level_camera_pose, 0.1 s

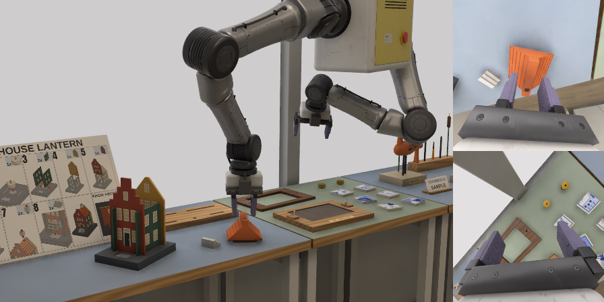R 281 368 2197, -7 88 47, 100 8 -1, 94. L 45 502 1721, 0 100 0, 100 0 6, 39. Base. Camera 582, 0 19 98, 100 0 0
R570592799493588547600508499094 L511626680500600500600500506039 B500500500

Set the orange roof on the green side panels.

L511630681
